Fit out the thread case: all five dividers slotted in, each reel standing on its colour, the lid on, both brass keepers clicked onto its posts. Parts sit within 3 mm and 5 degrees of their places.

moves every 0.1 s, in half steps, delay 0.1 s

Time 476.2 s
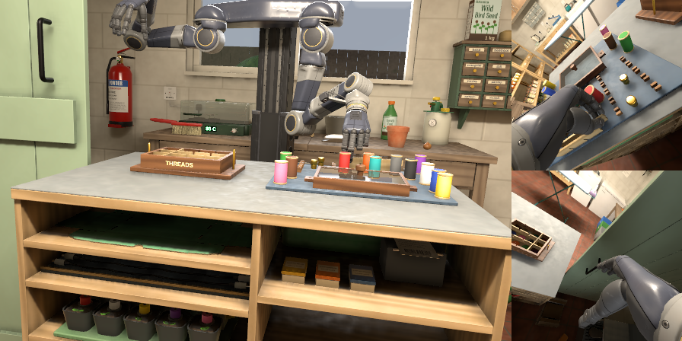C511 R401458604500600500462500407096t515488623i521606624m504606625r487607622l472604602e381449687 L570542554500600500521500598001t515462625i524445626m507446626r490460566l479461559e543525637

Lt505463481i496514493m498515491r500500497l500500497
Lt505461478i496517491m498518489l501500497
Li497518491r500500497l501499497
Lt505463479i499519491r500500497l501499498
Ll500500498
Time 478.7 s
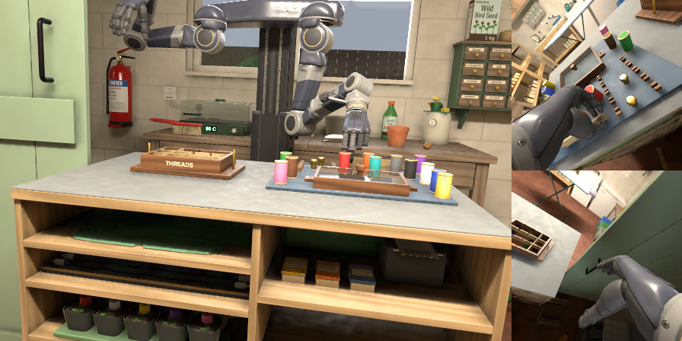C511 R401458604500600500462500407096t515488623i521606624m504606625r487607622l472604602e381449687 L570542554500600500521500598016t516468625i524437625m506438625r490459559l478460553e543525637

hold
Lr500501505l500500503
Lr500500502l500500502
Lr500500502l500500502
hold
hold
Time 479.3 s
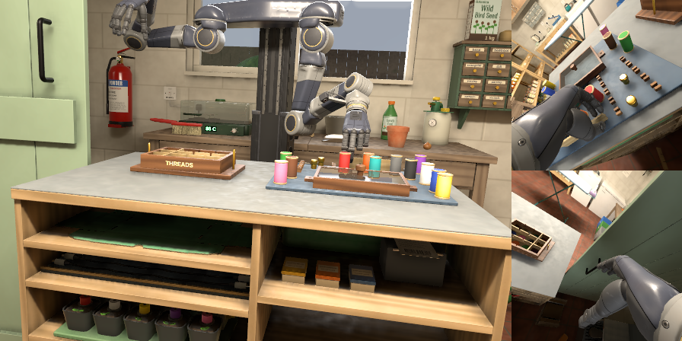C511 R401458604500600500462500407096t515488623i521606624m504606625r487607622l472604602e381449687 L570542554500600500521500598016t515469624i524438626m506438625r490460566l478460559e543525637

L503476500
L504452501499500501500
L516446501492498503500
L528454500482498504500t500498500i500502500m500502500
L540472500475498506500t500494499i499504499
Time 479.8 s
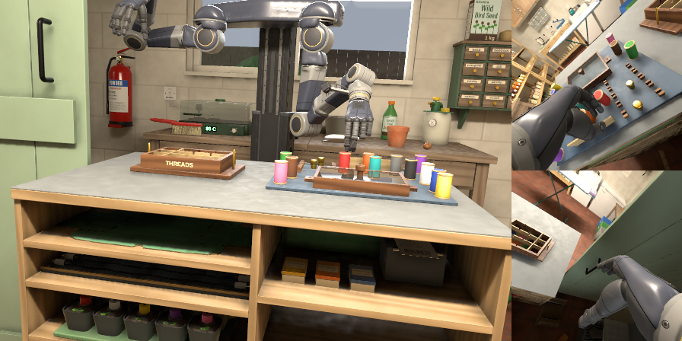C511 R401458604500600500462500407096t515488623i521606624m504606625r487607622l472604602e381449687 L573532553499600493520507598015t515468624i524438626m506438625r490460566l478460559e548526634

L544492501472498506500t500498500i500502500
L547502501470496507500t500493498i499504499m500503499r500500499
L545502500470496507500t500501500i500499500m500500501r500501500e480496506
L540502500476496504500r500500501
L528502500480498503500r500500501
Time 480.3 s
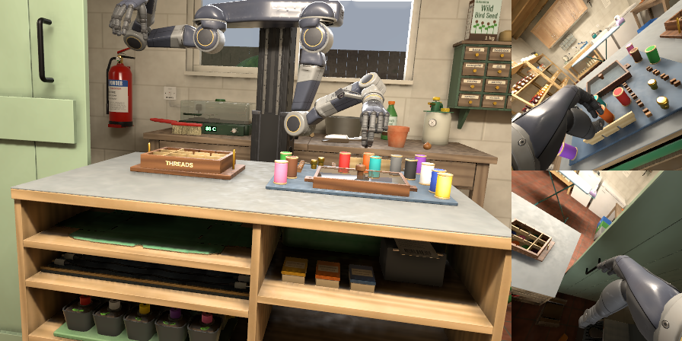C511 R401457604500600500462500407096t515488623i521606624m504606625r487607622l472604602e381449687 L584531552494594467517533593009t515464624i523441625m506440626r490460566l478460559e542525635

L518500501t500502501
Lm500500499
hold
hold
L500526503
L501550504
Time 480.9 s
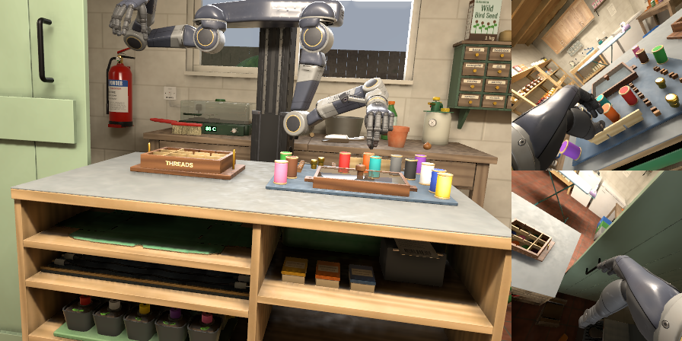C511 R401458604500600500462500407096t515488623i521606624m504606625r487607622l472604602e381449687 L586531552494593463516538591011t515466624i524440625m506440625r490460566l478460559e541525636

L500554503500498500500
L501544501
L501526501
hold
hold
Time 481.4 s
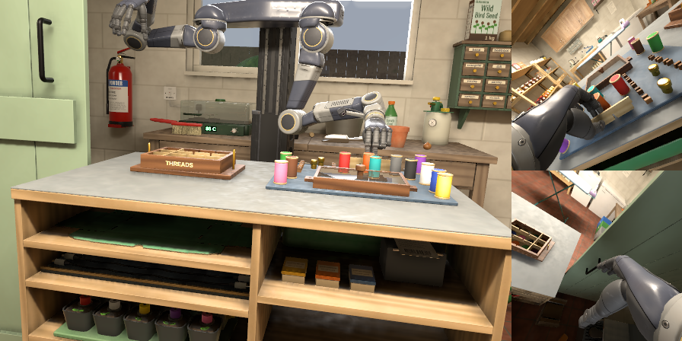C511 R401458604500600500462500407096t515488623i521606624m504606625r487607622l472604602e381449687 L586542552494593463515538591011t515466624i524440625m506440625r490460566l478460559e537524637

Lt500495500i500503500m500503500
Li500504500m500504500
Lt500495500i500504500m500504500
Lt500495500i500505500m500504500
Lt500498500i500505500m500504500
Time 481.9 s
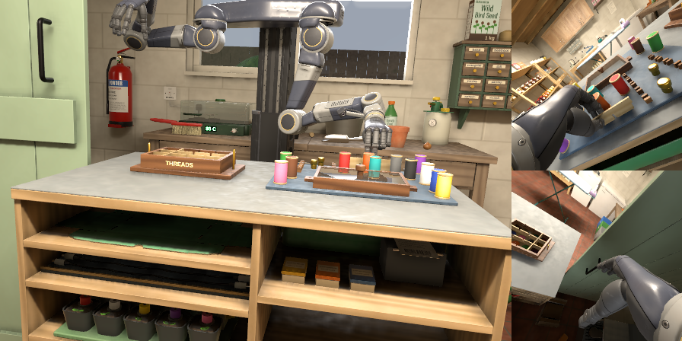C511 R401458604500600500462500407096t515488623i521606624m504606625r487607622l472604602e381449687 L586542552494593463515537591002t515462625i524445626m506444625r490460566l478460559e537524637

Lt500498499i500501500m500501500
Lt502483494i498506497m499506497r500500498l501500499
Lt504469485i497512494m499512493r500500497l501500498
Lt505462478i496518491m499517490r500500497l501500497
Lt505464479m499517490r500500497
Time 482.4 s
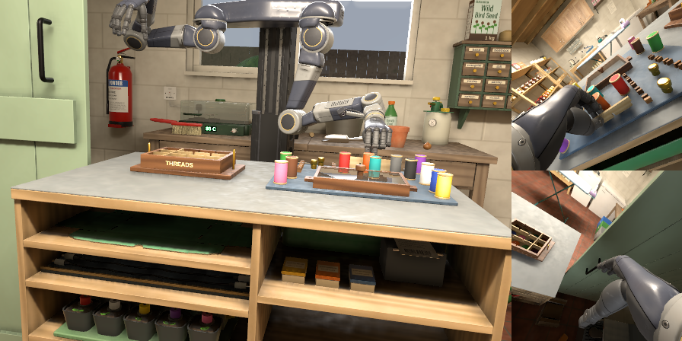C511 R401458604500600500462500407096t515488623i521606624m504606625r487607622l472604602e381449687 L586542552494593463515537591000t515458624i522445625m505446625r490460563l479460557e537524637

Lt505465480i496519491r500500497l500500498
Lm500517490r500500497l500500498
Lr500500497l500500498
L501494501
L503468500i492516492r500499497l500499498
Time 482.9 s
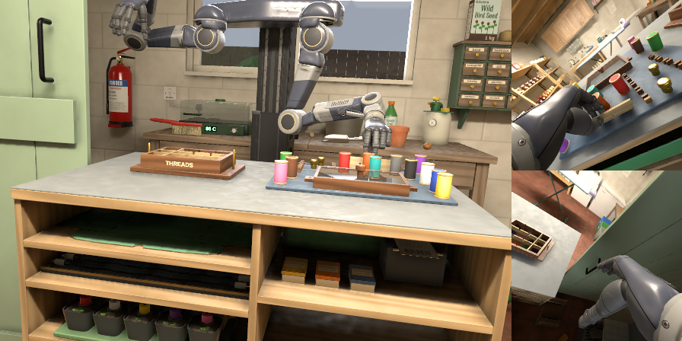C511 R401458604500600500462500407096t515488623i521606624m504606625r487607622l472604602e381449687 L586542552494593463515537591000t515459624i527448625m505445625r490460560l479460554e537524637

L501436501
L497410500500504500500
L486402497500508500500t506464479m499519489r499499498l500499498
L453430490503518500500
L421466484506530500500
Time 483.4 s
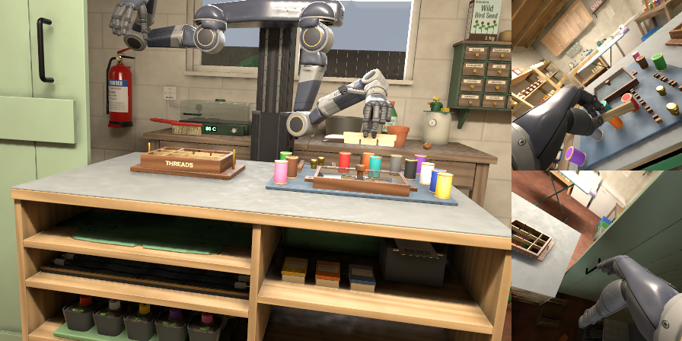C511 R401457604500600500462500407096t515488623i521606624m504606625r487607622l472604602e381449687 L581521551492593464522536591000t514459624i528448624m507445625r490459556l478458551e547526634

L402488479504536499500t507464480i491516492r500498499
L398498478504538499500
L399502479504538499500i492517491
L402502479504538499500
L401500478504538499500
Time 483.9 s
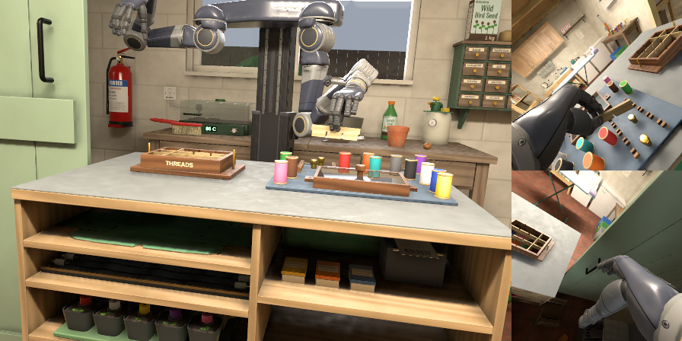C511 R401458604500600500462500407096t515488623i521606624m504606625r487607622l472604602e381449687 L553520545483595474553531579000t515459624i523446625m507446625r490457556l478458551e552526632

L401500478504538499500
L401500478503538497500
L399500479501538499500
L399500479501538499500
L401500478503536497500
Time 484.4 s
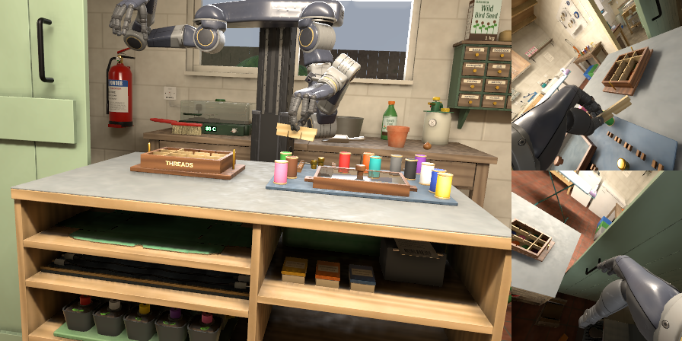C511 R401458604500600500462500407096t515488623i521606624m504606625r487607622l472604602e381449687 L525521539478596484579527556000t515459624i522446625m507446625r490457556l478458551e563524620

L399500477501536496500
L399500477500538497500
L399500479501538499500
L399500479500536497500
L398500478500536497500
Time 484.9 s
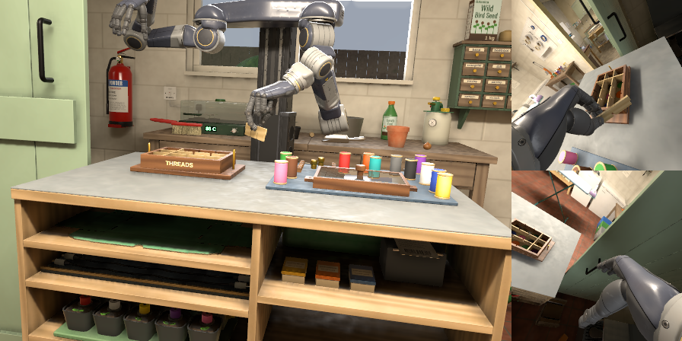C511 R401458604500600500462500407096t515488623i521606624m504606625r487607622l472604602e381449687 L497521533479598494594522525000t515459624i522446625m507446625r490457556l478458551e566516596

L398498478500538497500
L399498477500538497500e460440410
L399500477499536496500
L399504477499536496500
L407512481499536499500
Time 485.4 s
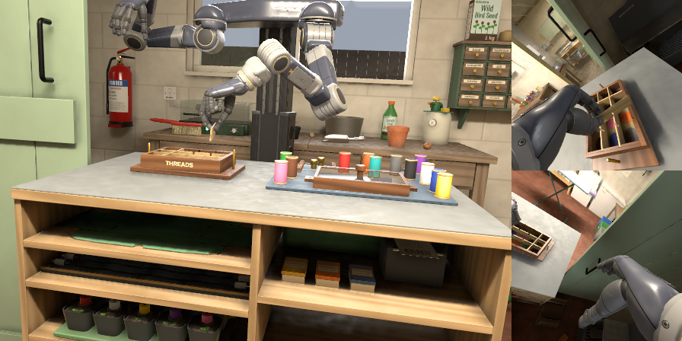C511 R401458604500600500462500407096t515488623i521606624m504606625r487607622l472604602e381449687 L468522527484599502598516491000t515459624i522446625m507446625r490457556l478458551e552500573

L438532486497524500500
L473546493499510501500
L496534499
hold
hold
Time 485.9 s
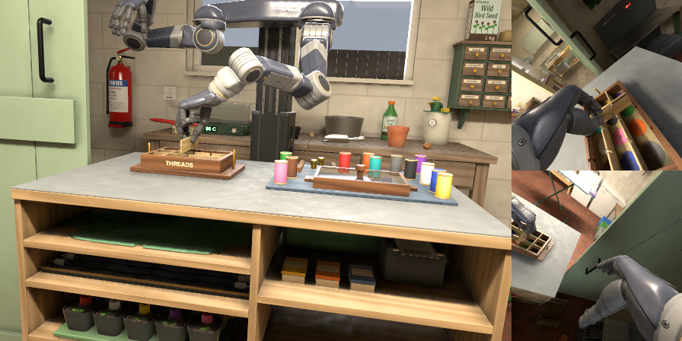C511 R401458604500600500462500407096t515488623i521606624m504606625r487607622l472604602e381449687 L459530525484599504597516480000t515459624i522446625m507446625r490457556l478458551e543496570

hold
L500506503497504494500
L497512503496506493500
L499514501497504494500t505465480i498518491m498517489
L503512500
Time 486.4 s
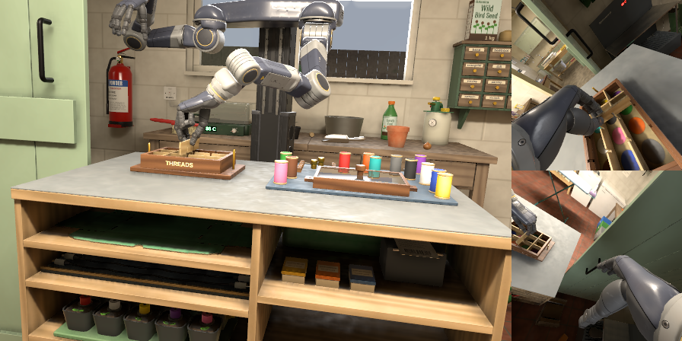C511 R400458604500600500462500407096t515488623i521606624m504606625r487607622l472604602e381449687 L459533525488599502596512477000t515459624i521446625m507446624r490457556l478458551e542495570

L504508501
L503502500
L501500499i500520490m498516490
hold
L501500501t503465481
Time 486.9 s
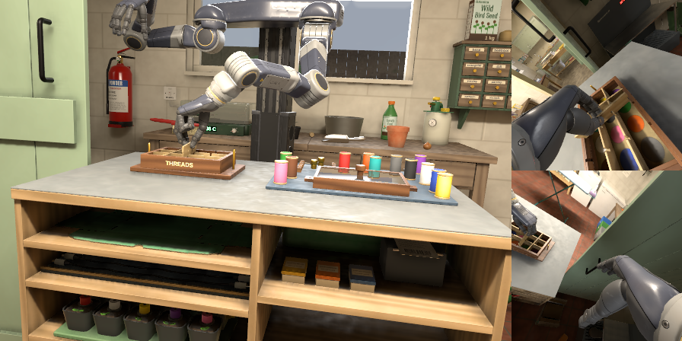C511 R401458604500600500462500407096t515488623i521606624m504606625r487607622l472604602e381449687 L459534525488599502596512477000t517458624i521445625m507447624r490457556l478458551e541495570

L503502503
L504502504i498519491
L504500504
L504500504
hold
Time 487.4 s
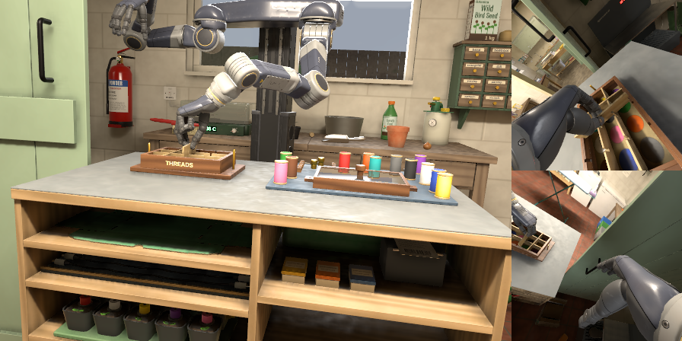C511 R401458604500600500462500407096t515488623i521606624m504606625r487607622l472604602e381449687 L459534525488599502597512477000t516459624i520445625m508447624r490457556l478458551e542495570

Lt501465481
hold
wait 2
L503496503
hold
hold
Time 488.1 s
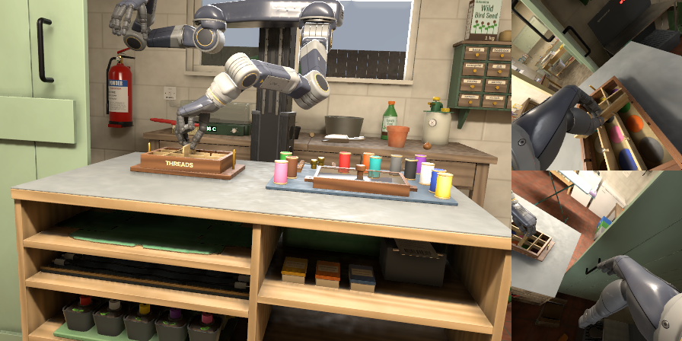C511 R400458604500600500462500407096t515488623i521606624m504606625r487607622l472604602e381449687 L459534525488599502597512477000t516459624i520445625m507447624r490457556l478458551e542495570

hold
L504500501499506499500
L503500500499512496500
L501502501497512494500t500465480
L501502501497510494500
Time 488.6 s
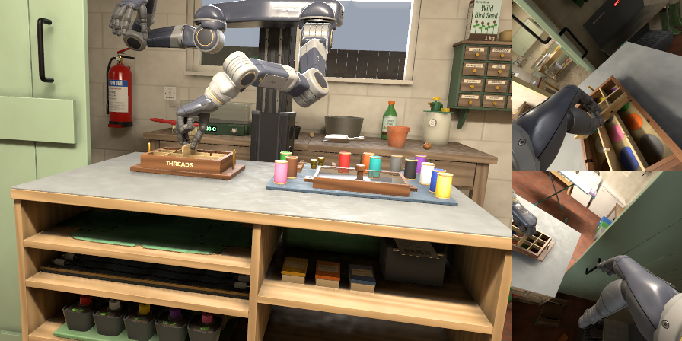C511 R400458604500600500462500407096t515488623i521606624m504606625r487607622l472604602e381449687 L459535525491600501595509470000t516459624i520445625m507447624r490457556l478458551e540493569

L503500500497508497500
hold
hold
hold
hold
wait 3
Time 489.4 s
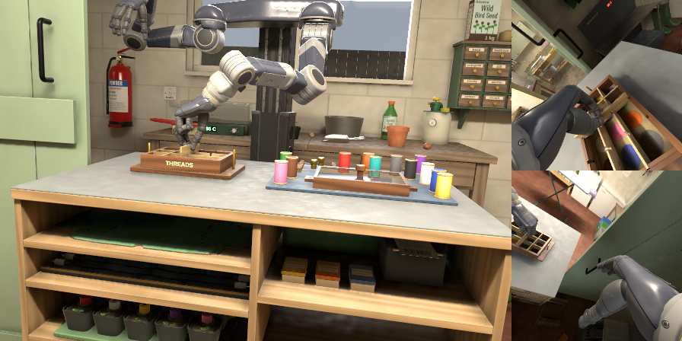C511 R400458604500600500462500407096t515488623i521606624m504606625r487607622l472604602e381449687 L459535525493600501594507467000t516459624i520445625m507447624r490457556l478458551e539492568

hold
L501500501501502499500t499465481
L501500501500504497500
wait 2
L504500501
L504502501500502500500
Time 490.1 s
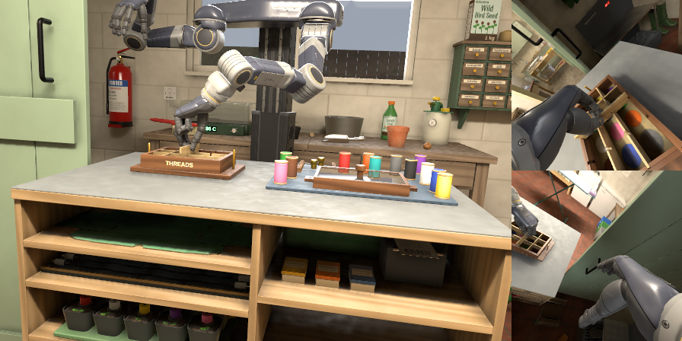C511 R400458604500600500462500407096t515488623i521606624m504606625r487607622l472604602e381449687 L459535525494600501594506465000t515459624i520445625m507447624r490457556l478458551e538491568

L501504501
L501504501
L504504501
hold
L507500501t498465480
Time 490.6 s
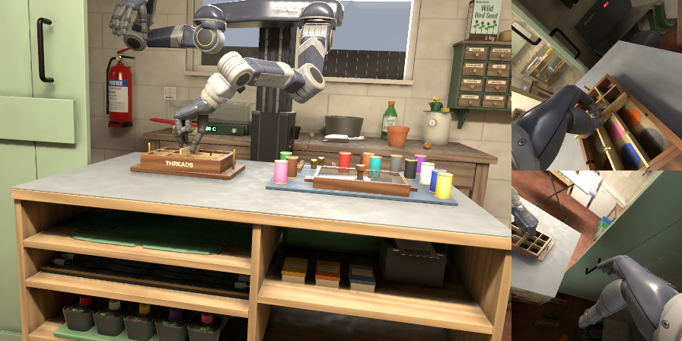C511 R400458604500600500462500407096t515488623i521606624m504606625r487607622l472604602e381449687 L459537525494600501593506465000t515459624i520445625m507447624r490457556l478458551e537491568

hold
L507498501
hold
hold
L504500501
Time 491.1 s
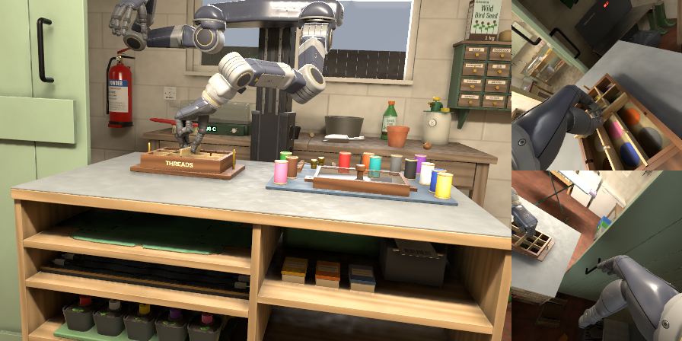C511 R400458604500600500462500407096t515488623i521606624m504606625r487607622l472604602e381449687 L460537525494600501593506465000t515458624i520445625m507447624r490457556l478458551e538491568

L501500501
L500500503
L499498501
L499498501
hold
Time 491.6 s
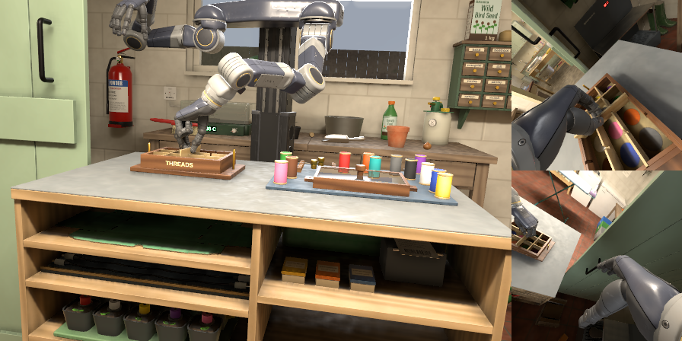C511 R401458604500600500462500407096t515488623i521606624m504606625r487607622l472604602e381449687 L459537525494600501593506465000t515459624i520445625m507447624r490457556l478458551e537491568

L501500501
L503500500
L504500501
hold
L504502504
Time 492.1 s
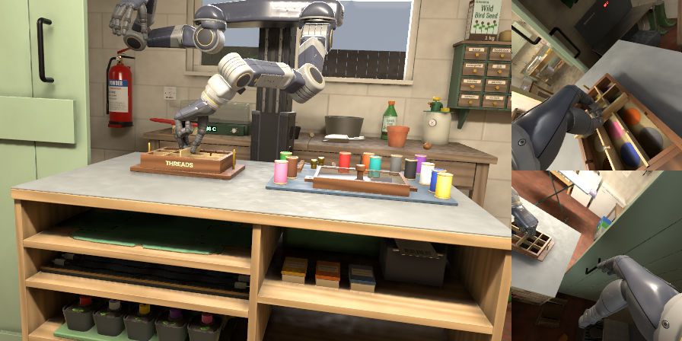C511 R400458604500600500462500407096t515488623i521606624m504606625r487607622l472604602e381449687 L459537525494600501593506465000t515459624i520445625m507447624r490457556l478458551e537491568

hold
L504500504
L503500503
L503504500
L503506500
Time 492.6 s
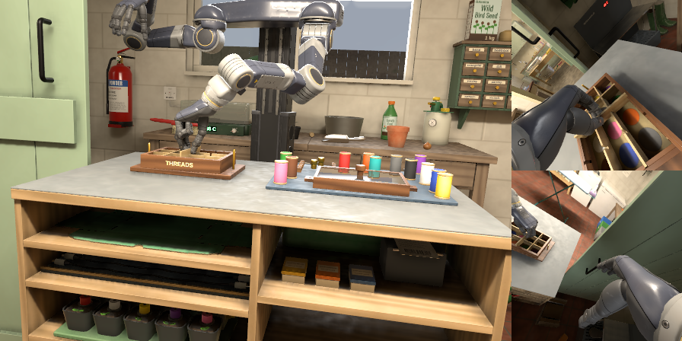C511 R400458604500600500462500407096t515488623i521606624m504606625r487607622l472604602e381449687 L460538525494600501593506465000t515459624i520445625m507447624r490457556l478458551e537491568

L501504501
hold
L503500500
hold
hold
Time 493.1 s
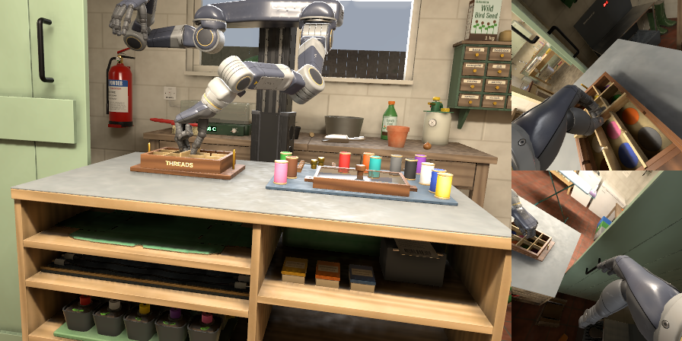C511 R401458604500600500462500407096t515488623i521606624m504606625r487607622l472604602e381449687 L459539525494600501593506465000t515459624i520445625m507447624r490457556l478458551e537491569

L501504501501500499500
L501508501503500497500
L503508500
L503506500
hold
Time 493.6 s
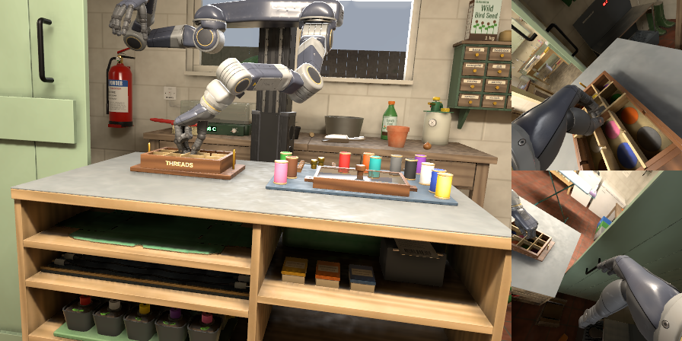C511 R400458604500600500462500407096t515488623i521606624m504606625r487607622l472604602e381449687 L459541525495600502593505465000t515459624i520445625m507447624r490457556l478458551e536491568

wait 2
Lt497481492i500511496m498508496
Lt500501500i500501500m500501500
Lt500502500i500499500m500499500
Lt500502500i499497500m501497500
Lt499502500i499496500m501496500
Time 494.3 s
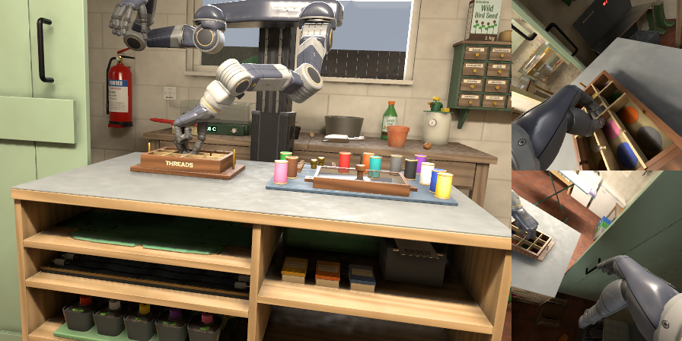C511 R400458604500600500462500407096t515488623i521606624m504606625r487607622l472604602e381449687 L459541525495600502593505465003t516462625i520443625m507445624r490457556l478458551e536491568

Lt499506500i500495500m500495500r500501502l500501501
Li501497500r500503503l501503503
Lt500504500i502499500m499497501r500502506l501502505
Li502500500r500501504
Li502500500l500500502
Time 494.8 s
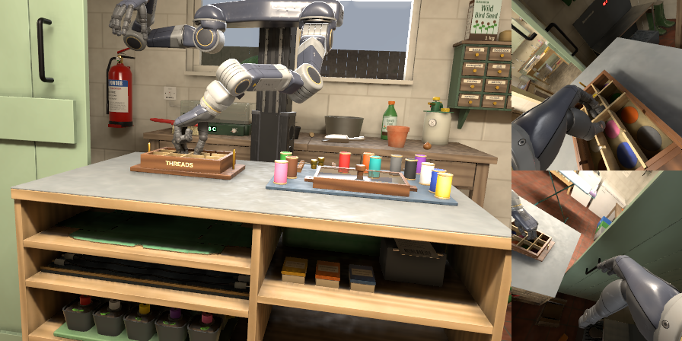C511 R400458604500600500462500407096t515488623i521606624m504606625r487607622l472604602e381449687 L459541525495600502593505465013t515467624i522439625m507439625r490459561l479461556e536491568

L503482503r500500502l500499503
L503450503
L510422501500496500500r500500502e520484486
L523408503500490500500r500500502l500500501e534488486
L541422507500480500500r500500502e549506495
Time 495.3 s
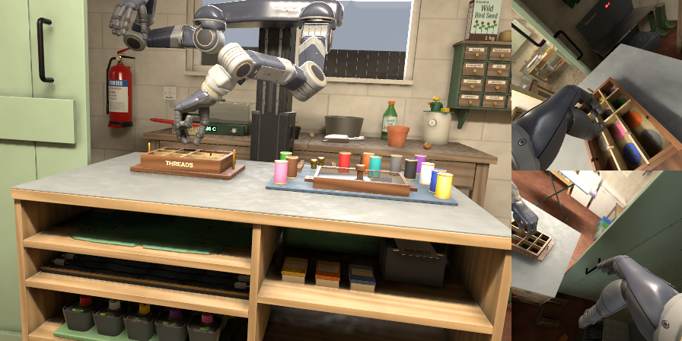C511 R400458604500600500462500407096t515488623i521606624m504606625r487607622l472604602e381449687 L461526525495600502595505468013t515467624i523439625m507439625r490459564l478460558e540489566

L561454509500470500500r500500502l500501501
L572482509501464499500
L575494509501462499500
L575496509501462499500
L574498511501462499500
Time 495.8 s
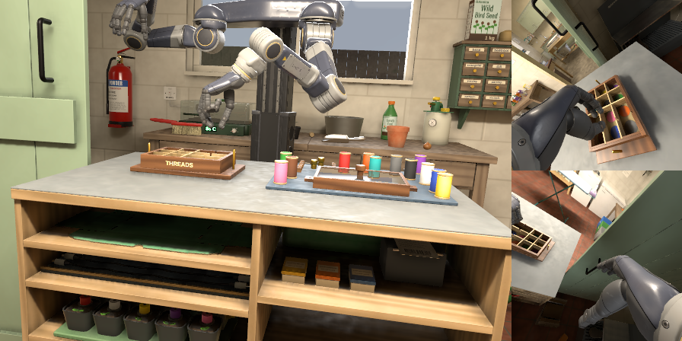C511 R401458604500600500462500407096t515488623i521606624m504606625r487607622l472604602e381449687 L479520527496600500600504500013t515467625i523439625m507439625r490460566l478461559e558500573

L572498509499462499500
L572498509499464499500
L575498509501464499500
L575498509501462499500
L572496509501462499500e529524542
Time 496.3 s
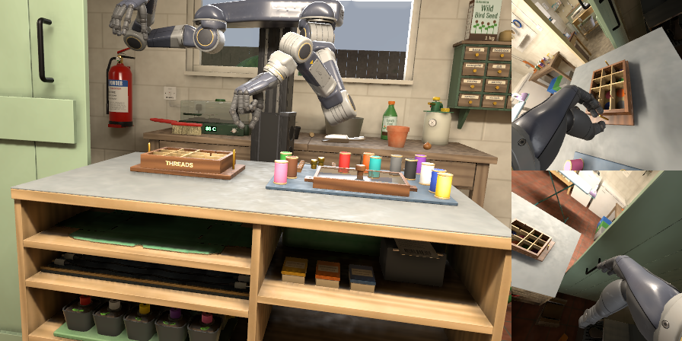C511 R401458604500600500462500407096t515488623i521606624m504606625r487607622l472604602e381449687 L499519529496600499593504536013t515467625i523439625m507439625r490460566l478461559e568510587

L572496509501464499500
L574498508500464497500
L574498511500462497500
L572498512501462499500
L574498514501464499500
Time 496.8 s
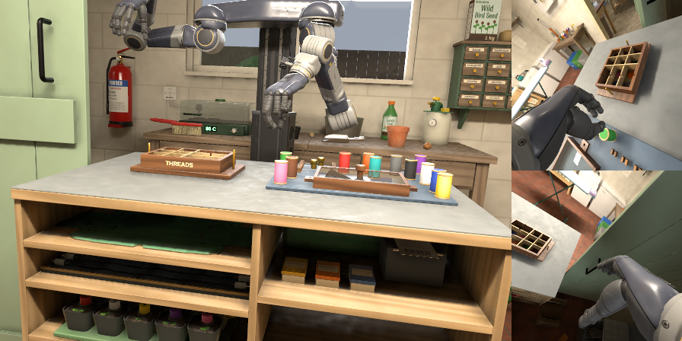C511 R401458604500600500462500407096t515488623i521606624m504606625r487607622l472604602e381449687 L519519532498600499575503566013t515467625i523439625m507439625r490460566l478461559e572516599

L574498514501464499500
L574498516501462499500
L574500519501462499500
L575500521501462499500
L574500522501462499500
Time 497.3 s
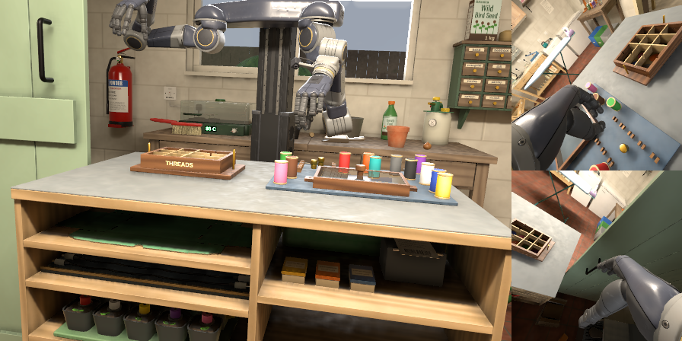C511 R401458604500600500462500407096t515488623i521606624m504606625r487607622l472604602e381449687 L539519536499600499547502588013t515467625i523439625m507439625r490460566l478461559e570521611

L574500525501464499500
L575500526501464499500
L575502529501462499500
L574502531500462500500
L574502533500462500500
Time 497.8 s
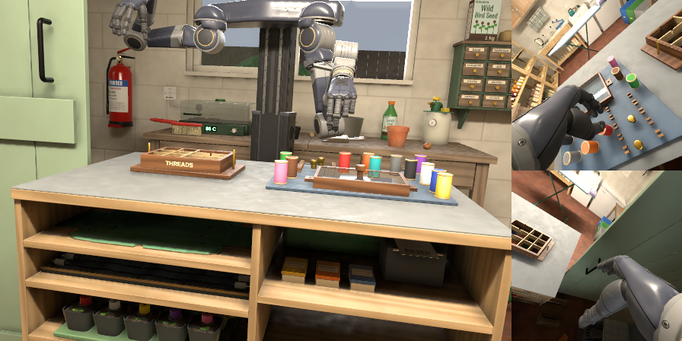C511 R401458604500600500462500407096t515488623i521606624m504606625r487607622l472604602e381449687 L559519544499600499513501599013t515467625i523439625m507439625r490460566l478461559e565524622

L575502535501464499500
L575504538501464499500
L575504541501462499500
L575504543500462500500
L577504548500462500500
